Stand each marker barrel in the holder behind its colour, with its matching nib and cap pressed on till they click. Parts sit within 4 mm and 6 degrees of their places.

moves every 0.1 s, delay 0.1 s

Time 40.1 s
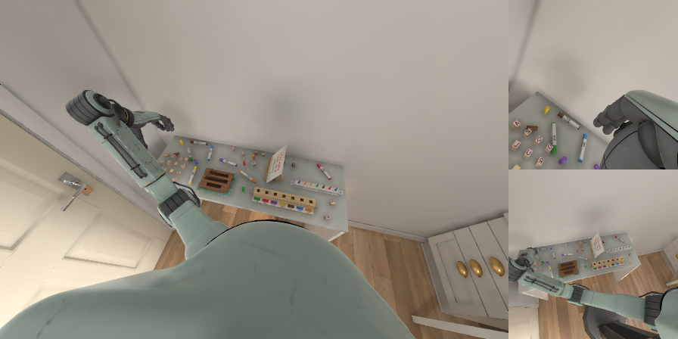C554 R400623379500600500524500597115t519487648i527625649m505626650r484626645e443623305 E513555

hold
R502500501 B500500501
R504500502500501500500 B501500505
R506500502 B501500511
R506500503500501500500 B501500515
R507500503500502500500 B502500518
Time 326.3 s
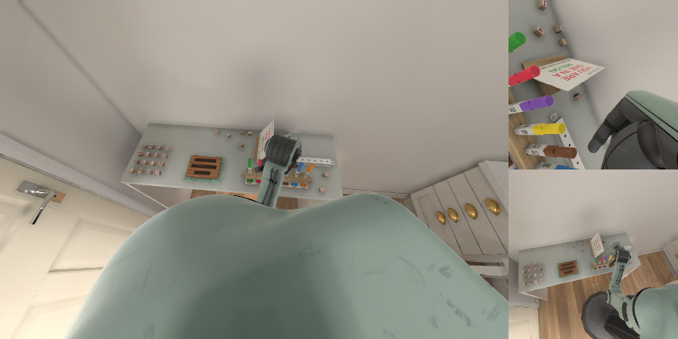C561 R540645344549587496490510599017t519530649i520579650m508552589r487549579e502660271 E467562

R502497496504488507500t500503500r500500501
R502497496504488505500t501507499i501496499m500500499r500500499
R502497496505487504500t501515496i502487496m501500496r500500496
R502498496506487503500t499500500i500502500m500500501r500499500
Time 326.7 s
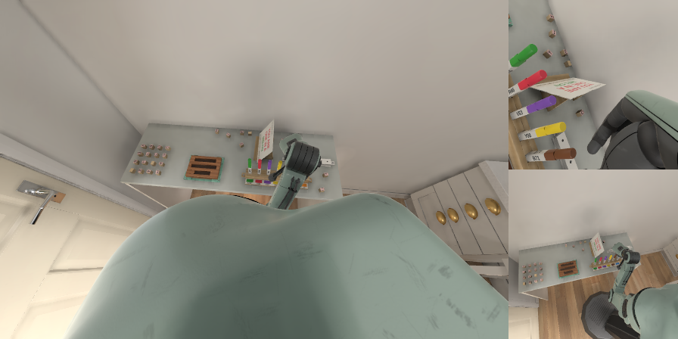C561 R541644342540591509471503596011t520535649i521576650m508552589r487549580e506660270 E467562

R501499496506487503500m500500502r500500502
R501499496505488502500t499493502
R502500495505489501500i499503501
R503502493504492500500
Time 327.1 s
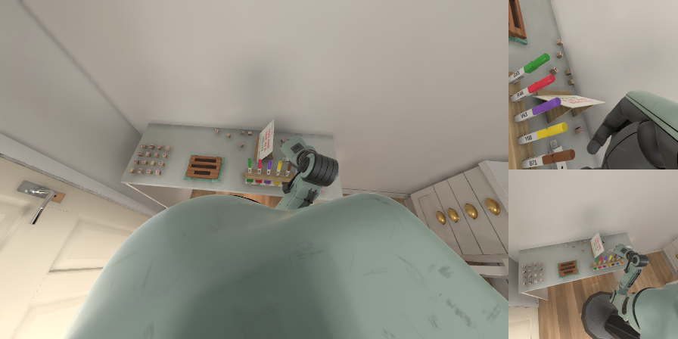C561 R541643341533591524453493588010t519535648i521577650m508552589r487548580e508661266 E467562

R503504492502496500500
R501507494501498500500
R500510497
R500507500
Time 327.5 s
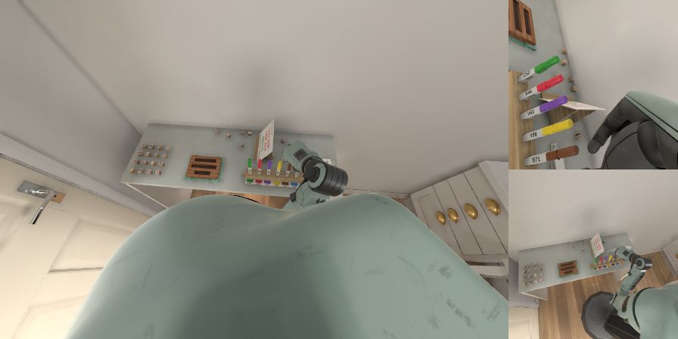C561 R542645339530590531446489583012t519535649i521578650m508552589r487549580e506661261 E467562

hold
hold
hold
R500503500499500500500
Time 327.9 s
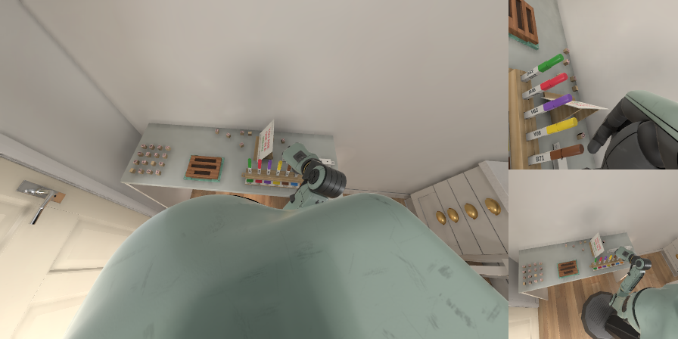C561 R542646339530590531446490583012t519535649i521578650m508552589r487549580e505662260 E467562

R500506500
R500507500
R500507500
R500507500
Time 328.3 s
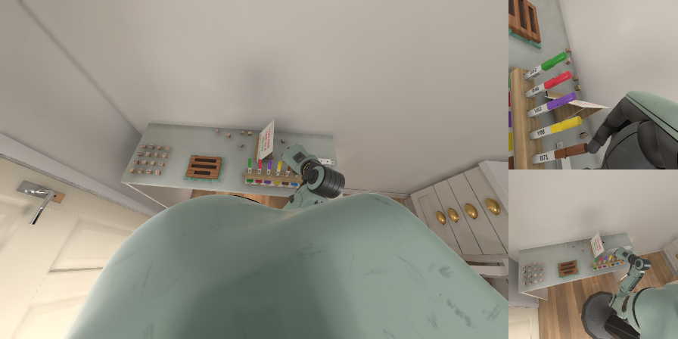C561 R542649339530590530446490584012t519535649i521578650m508552589r487549580e504662259 E467562

R500508500
R500511499
R501514500498501500500
R501513501
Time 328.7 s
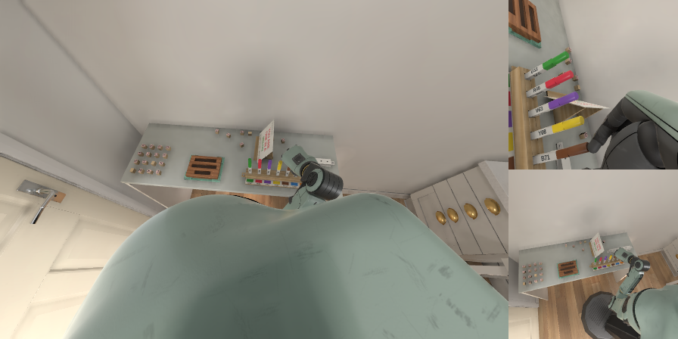C561 R542650339531590532446488583012t519535649i520579650m508552589r487549580e502662258 E467562

R501513501
Ri500498500
hold
R501511501t500498500i500499500
R501500501497500501500t501495500i500504500
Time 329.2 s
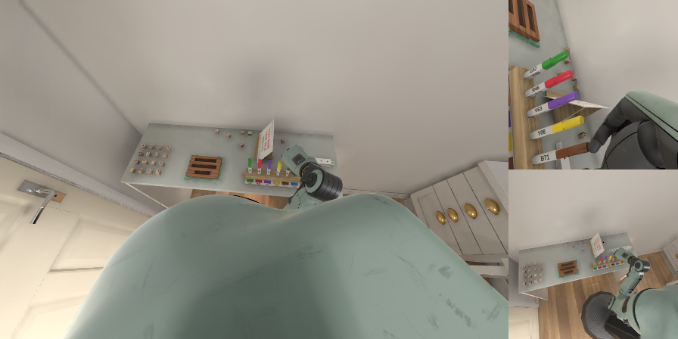C561 R542650339531589533446488584012t519535649i520579650m508553589r487549580e501662257 E467562

R502487501498500502500t500491500i499508500
R505471503504500508500t500490500i499512500
R507462502509500514500i499507500
R511463502511500516500
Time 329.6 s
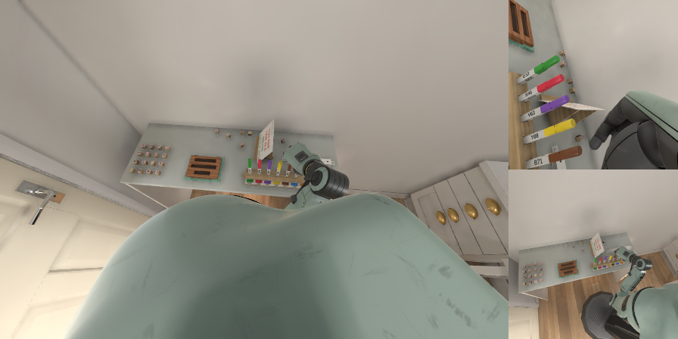C561 R543644339525591534447483583025t519526649i520587650m508552589r487549580e507661260 E467562

R513467505510499515500
R511475507508499512500
R508484506505500508500
R503492502503501504500
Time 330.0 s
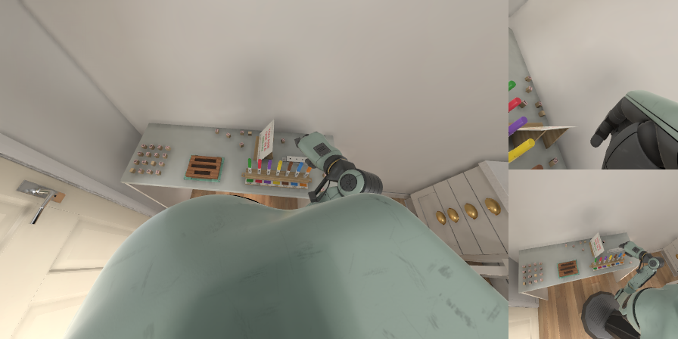C561 R546630342505588548453460579029t519523649i519590650m508552589r487549580e518658265 E467562

R501497500
hold
hold
hold
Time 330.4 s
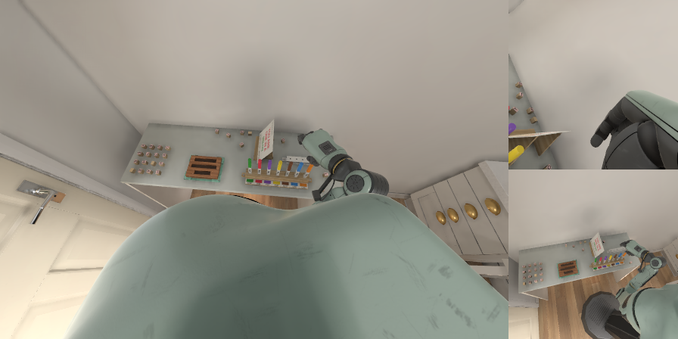C561 R548628343503587550455457578029t519523649i519590650m508552589r487549580e520658265 E467562

hold
hold
hold
hold
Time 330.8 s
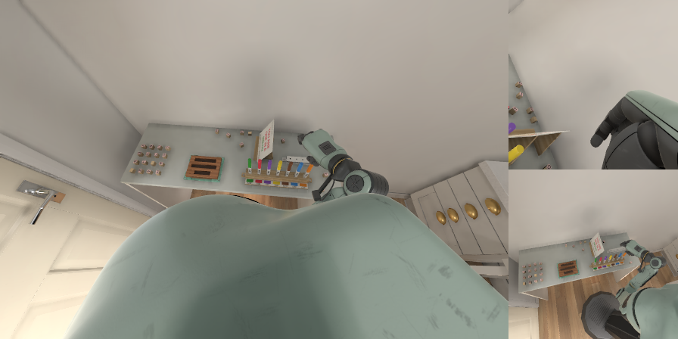C561 R547628342503587550455457578029t519523649i519590650m508552589r487549580e520658265 E467562

hold
hold
hold
hold
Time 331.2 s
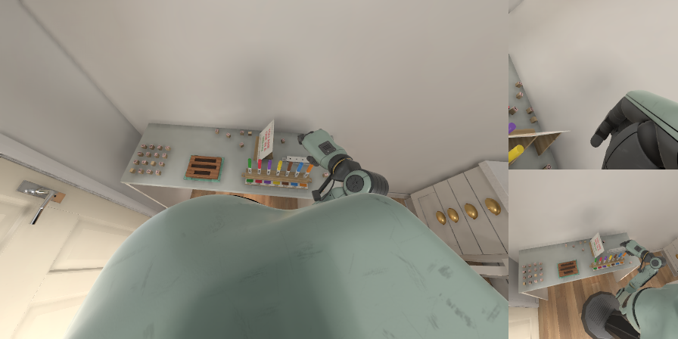C561 R547628342503587550455457578029t519523649i519590650m508552589r487549580e520658265 E467562

hold
hold
hold
hold
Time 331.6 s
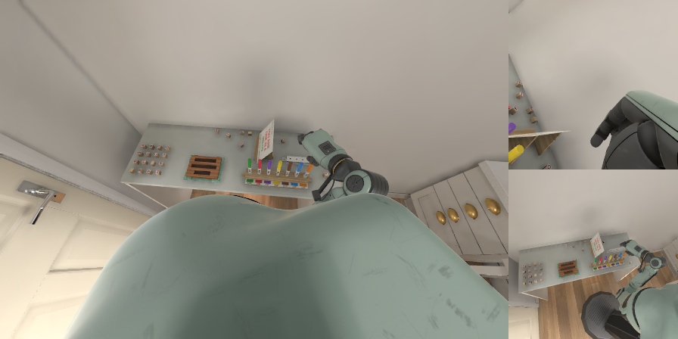C561 R547628342503587550455457578029t519523649i519590650m508552589r487549580e520658265 E467562

hold
hold
hold
hold
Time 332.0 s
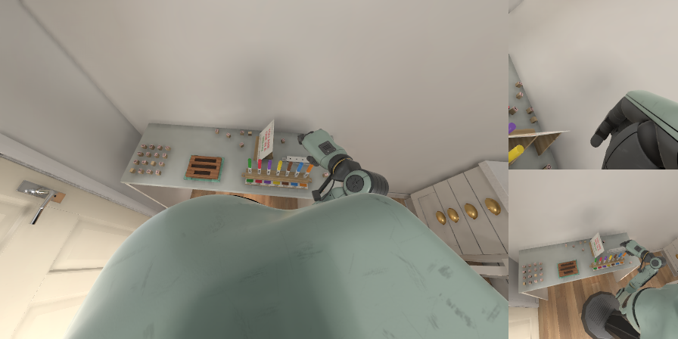C561 R547628342503587550455457578029t519523649i519590650m508552589r487549580e520658265 E467562

hold
hold
hold
hold
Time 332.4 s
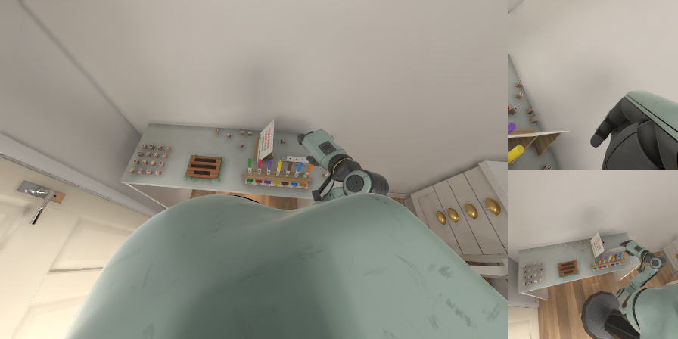C561 R547628342503587550455457578029t519523649i519590650m508552589r487549580e520658265 E467562

hold
hold
hold
hold
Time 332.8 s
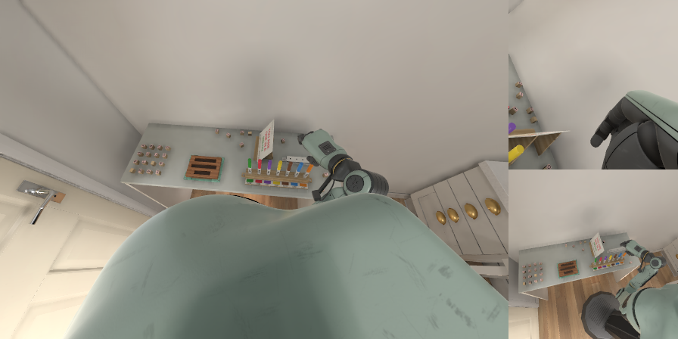C561 R547628342503587550455457578029t519523649i519590650m508552589r487549580e520658265 E467562

hold
hold
hold
hold
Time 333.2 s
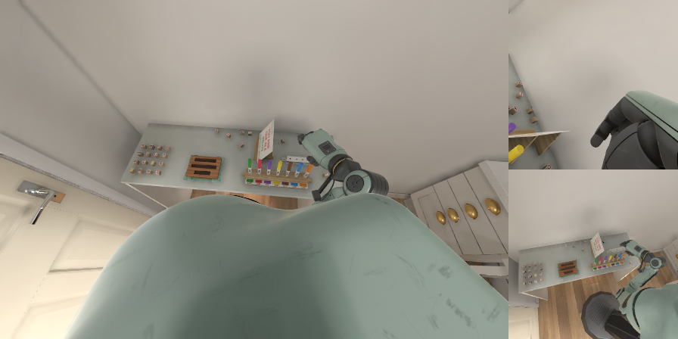C561 R547628342503587550455457578029t519523649i519590650m508552589r487549580e520658265 E467562

done
